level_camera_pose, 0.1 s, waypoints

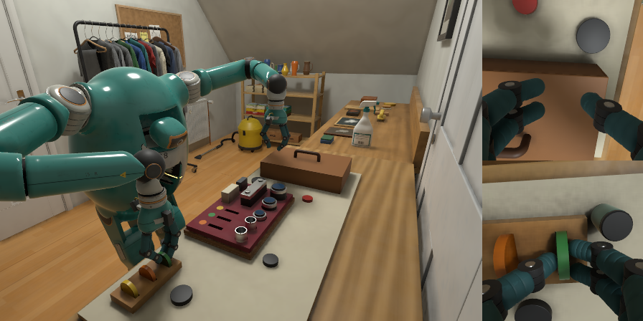R -200 453 520, 0 100 0, 51 0 86, 8, tips 0 -13 145, 12 13 146, -12 13 146. L 127 342 1007, 0 100 0, -87 0 49, 30, tips 0 24 145, 12 -23 147, -12 -23 147. Base. Camera 508, -1 37 93, 100 2 0
R450613380500600500551500586008t500500500i500500500m500500500 L532586502500600500413500549030t500500500i500500500m500500500 B500500500

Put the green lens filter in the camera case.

R450613380500600501551499586000t500504500i500495500m500496500 L532586502501600500413501549031i500501500m500501500 B500499500
